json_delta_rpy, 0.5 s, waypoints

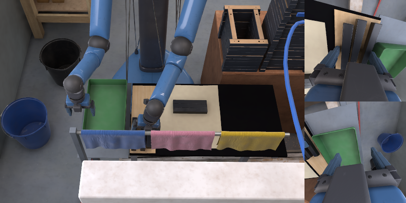R 550 -322 143, 0 0 -100, 0 -100 0, 94. L 590 -44 35, -1 -22 -97, 0 -97 22, 94. Base. Camera 1361 -18 1542, -53 1 -85, 0 100 1

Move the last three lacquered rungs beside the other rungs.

{"right": {"position": {"x": 0.4, "y": -0.4, "z": -0.6}}, "left": {"position": {"x": 0.2, "y": -11.5, "z": -2.4}, "rotation": {"roll": 0.8, "pitch": 0.0, "yaw": 0.0}}, "base": {"forward": 0.2, "left": 0.0, "turn_left": 0.0}}
